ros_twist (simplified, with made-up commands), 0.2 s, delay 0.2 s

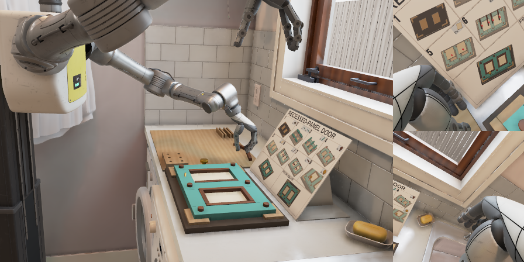R 626 -316 528, 0 0 -100, 99 -11 0, 104, tips 9 -10 133, 25 112 135, 7 113 135, -11 113 131. L 710 224 89, -11 0 -99, -99 -1 11, 20, tips 16 -32 134, 25 -68 136, 6 -68 135, -12 -69 131. Base. Camera 423 -1147 560, 7 96 -28, 100 -6 5

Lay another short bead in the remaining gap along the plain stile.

right_twist: {linear: {x: 0.000, y: 0.000, z: 0.000}, angular: {x: 0.00, y: 0.00, z: 0.00}}
right_gripper: {position: 0.104}
right_thumb: {thumb_x: 0.000, thumb_y: 0.000, thumb_z: 0.000}
right_index: {index_x: 0.000, index_y: 0.000, index_z: 0.000}
right_middle: {middle_x: 0.000, middle_y: 0.000, middle_z: 0.000}
right_ring: {ring_x: 0.000, ring_y: 0.000, ring_z: 0.000}
left_twist: {linear: {x: 0.095, y: 0.197, z: -0.025}, angular: {x: 0.00, y: -0.28, z: -0.16}}
left_gripper: {position: 0.020}
left_thumb: {thumb_x: 0.000, thumb_y: 0.000, thumb_z: 0.000}
left_index: {index_x: 0.000, index_y: 0.000, index_z: 0.000}
left_middle: {middle_x: 0.000, middle_y: 0.000, middle_z: 0.000}
left_ring: {ring_x: 0.000, ring_y: 0.000, ring_z: 0.000}
cmd_vel: {linear: {x: 0.000, y: 0.000}, angular: {z: 0.00}}
